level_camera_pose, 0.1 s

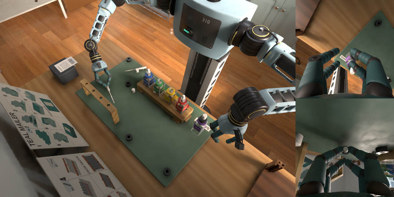R -233 814 654, 33 66 -67, 90 0 45, 8, tips 18 -10 131, 19 14 131, -19 6 131, -19 -7 131. L 277 632 267, 1 100 0, -100 1 8, 24, tips 18 20 131, 19 -20 131, -19 -20 131, -19 20 131. Base. Camera 1659, 0 83 56, 100 -1 0
R442703413533566433590500545008t500500500i500500500m500500500r500500500 L569658317501600500400501508024t500500500i500500500m500500500r500500500 B500500500

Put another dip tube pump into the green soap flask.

R447693412531573439589499545000t500503499i500495498m500496499r500503499 L569658317500600500400500508023i500501500r500499500
